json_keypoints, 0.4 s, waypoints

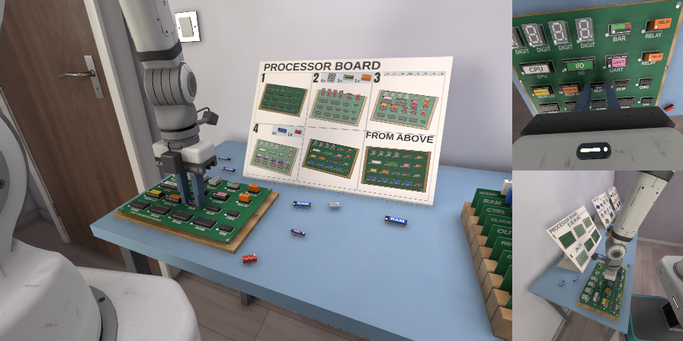R 428 15 36, 0 -1 -100, -25 -97 1, 24. Base. Camera -12 -221 324, 88 20 -44, 19 -98 -6
{"arm": {"points": [428.3, 15.4, 155.8, 433.9, 36.1, 35.7, 422.6, -6.9, 36.0]}, "base": [0.0, 0.0, 0.000]}

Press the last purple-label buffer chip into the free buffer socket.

{"arm": {"points": [427.3, 15.4, 155.1, 434.9, 43.2, 34.9, 419.8, -14.3, 35.4]}}
